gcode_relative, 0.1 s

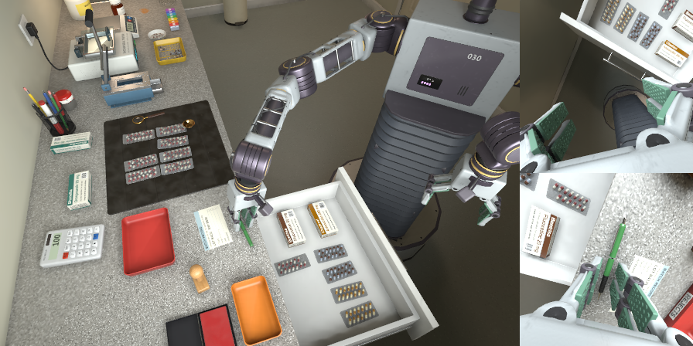R 787 -373 172, 13 -11 -99, 79 -59 17, 25. L 578 94 283, 0 0 -100, 0 -100 0, 112. Camera 1157 -110 940, -54 -30 -78, -47 88 -1

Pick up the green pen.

T1 G91 G1 X-0.3 Y-0.2 Z-0.1 A0.0 B0.0 C0.0 S1.9
